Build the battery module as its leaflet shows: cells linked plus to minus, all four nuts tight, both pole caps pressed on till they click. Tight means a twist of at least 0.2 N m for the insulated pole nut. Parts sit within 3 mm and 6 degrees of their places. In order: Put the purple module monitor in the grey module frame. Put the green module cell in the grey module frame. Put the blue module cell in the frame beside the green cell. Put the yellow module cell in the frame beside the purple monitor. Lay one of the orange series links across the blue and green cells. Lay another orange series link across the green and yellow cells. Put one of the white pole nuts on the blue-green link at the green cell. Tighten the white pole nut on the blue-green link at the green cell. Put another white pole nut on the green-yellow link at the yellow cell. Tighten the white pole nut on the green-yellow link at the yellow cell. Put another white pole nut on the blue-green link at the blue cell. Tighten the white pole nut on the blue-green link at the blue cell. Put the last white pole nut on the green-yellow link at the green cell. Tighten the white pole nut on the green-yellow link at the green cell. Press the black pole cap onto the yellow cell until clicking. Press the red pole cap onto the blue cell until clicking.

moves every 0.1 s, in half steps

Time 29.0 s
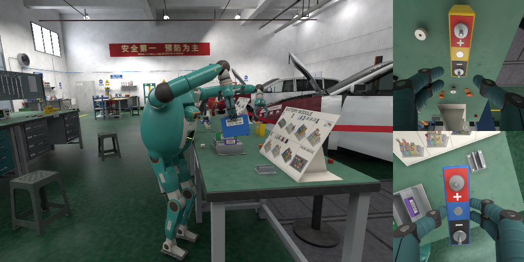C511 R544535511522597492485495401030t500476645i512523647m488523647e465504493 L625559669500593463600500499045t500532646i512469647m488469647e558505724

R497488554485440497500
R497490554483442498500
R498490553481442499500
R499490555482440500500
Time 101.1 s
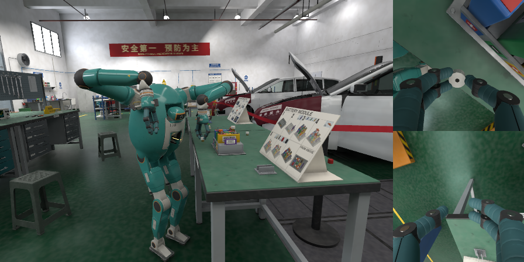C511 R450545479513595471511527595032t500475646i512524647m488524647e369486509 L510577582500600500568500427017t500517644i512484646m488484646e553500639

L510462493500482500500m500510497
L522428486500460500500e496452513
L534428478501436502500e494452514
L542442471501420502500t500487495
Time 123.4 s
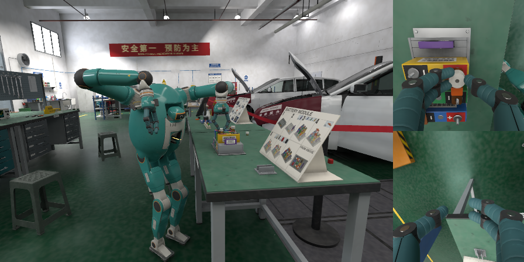C511 R450545479513595471511527595032t500475646i512524647m488524647e369486509 L537559563500600500400500505015t500517645i512486646m488483647e552501636

L496494502500586500500e501498502
L498496501500586500500
L498496501498580501500
L498496501498552501500
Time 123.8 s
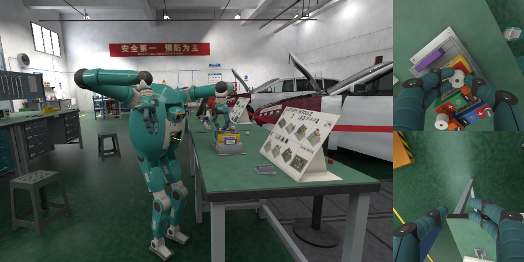C511 R450545479513595471511527595032t500475646i512524647m488524647e369486509 L537559564500600500420500559015t500517645i512485646m488483647e552502637

hold
hold
hold
L497494499t500487495i500510497m500512496
Lt500501500i500501500m500501500
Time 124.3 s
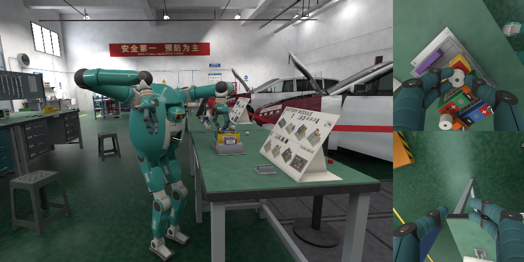C511 R450545479513595471511527595032t500475646i512524647m488524647e369486509 L537559564500600500422500562016t500517645i512484647m488483647e552502637

Lt500502500i500499500m500499500
Lt500503500i500498500m500498500
Lt500503499i500497499m500497499
L500500500t500504500i500494500m500496499
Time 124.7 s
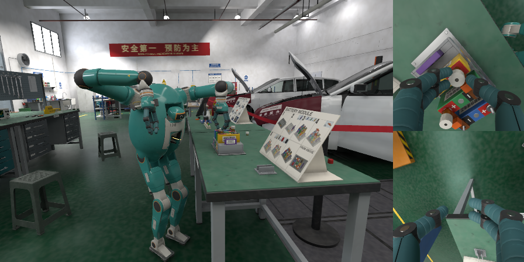C511 R450545479513595471511527595032t500475646i512524647m488524647e369486509 L537558564500600499422500563023t500521645i512482647m488479647e552502637

Li500495500
hold
hold
L501492502m500500499
L504456507500494500500m500501500
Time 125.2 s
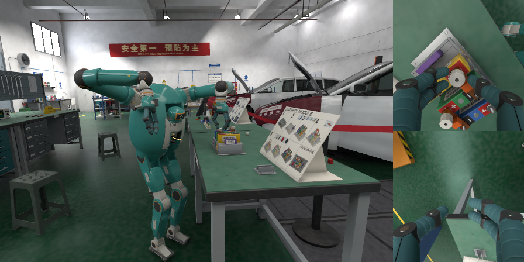C511 R450545479513595471511527596032t500475646i512524647m488524647e369486509 L537557564500600500422500563029t500523645i512478647m488477647e552501637

L511424517498484496500
L527438547495458491500
L543476577492430489500t500502500i500498500m500499500
L554500589485418490500
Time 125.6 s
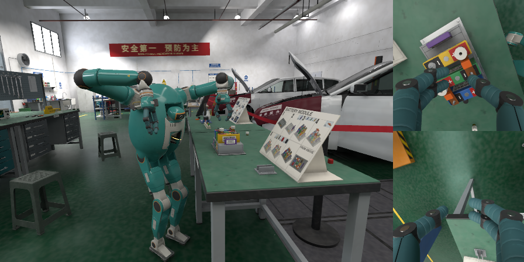C511 R450545478513595471511527596032t500475646i512524647m488524647e369486509 L543546573506600496407507535029t500523645i512477647m488478647e555494648

L555510591483416489500i500499500e518488612
L552514590482414491500m500499500e509490613
L551512588478414493500
L554514589478416496500
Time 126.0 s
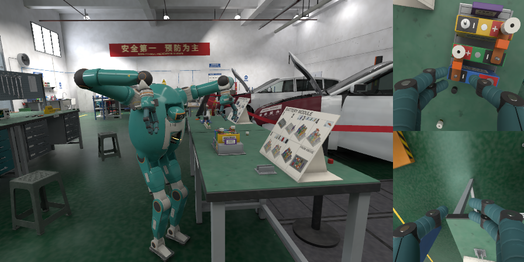C511 R450545479513595471511527596032t500475646i512524647m488524647e369486509 L555548593518598488406514470032t500525645i512476647m488476647e557493673

L555516591477416499500
L554518589476416501500
L553520588476418506500
L553522588479420511500
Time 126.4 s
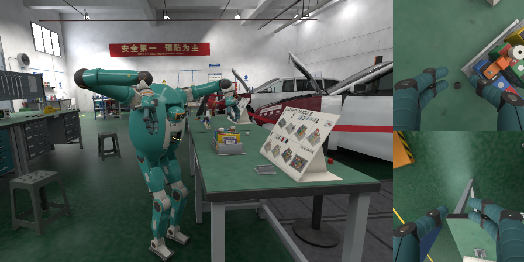C511 R450545479513595471511527596032t500475646i512524647m488524647e369486509 L567552613526595484442502418032t500525645i512476647m488476647e553494697

L553524588481420515500
L553528585484420517500
L553530583488422520500e470494550
L553532583491422523500e475496538
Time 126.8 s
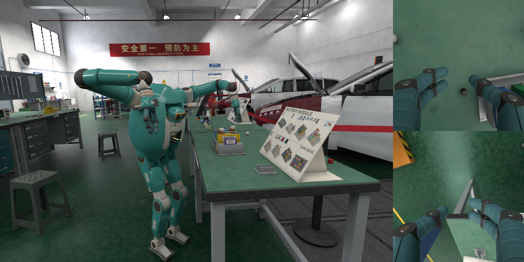C511 R450545479513595471511527595032t500475646i512524647m488524647e369486509 L578558633522597487500486401032t500525645i512476647m488476647e545494712

L554534582494420523500e480500531
L554536582496422522500
L555534584498420522500
L553538583501420520500
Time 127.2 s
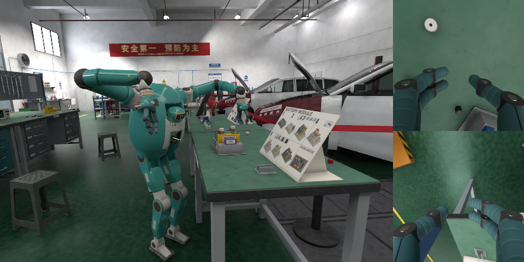C511 R450545479513595471511527595032t500475646i512524647m488524647e369486509 L590566652511599493559488420032t500525645i512476647m488476647e542495717

L552538581503422519500
L549544576505426518500
L544548567507434514500
L525532539505462506500
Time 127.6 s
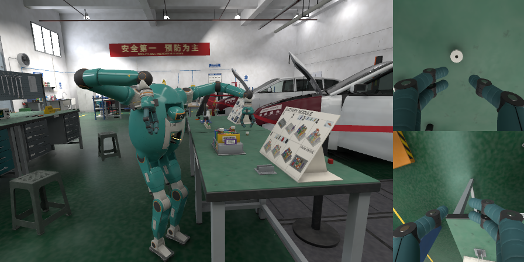C511 R450545479513595471511527595032t500475646i512524647m488524647e369486509 L600576669500600499594500465032t500525645i512476647m488476647e544499715

L508512511
L500500500
hold
L501504502500500500500
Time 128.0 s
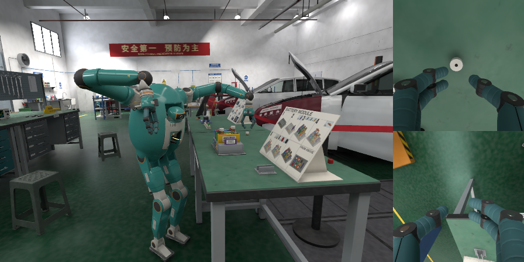C511 R450545479513595471511527595032t500475646i512524647m488524647e369486509 L601577671500600500595500469032t500525645i512476647m488476647e544499715

L500526509
L498548514t500496500i500505500m500504500
L498548510t500495500i500506500m500505500
L500536504m500505500
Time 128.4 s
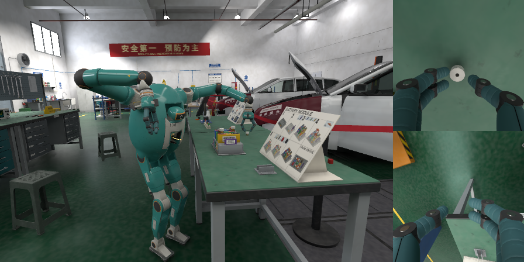C511 R450545479513595471511527595032t500475646i512524647m488524647e369486509 L601585673500600500595500470026t500522645i512479647m488479647e545502715

L498520501t500495500i500505500m500505500
Lt500497499i500503499m500503499
L500500500t500491497i500508498m500507498
L500498500t500485494i500512495m500511496
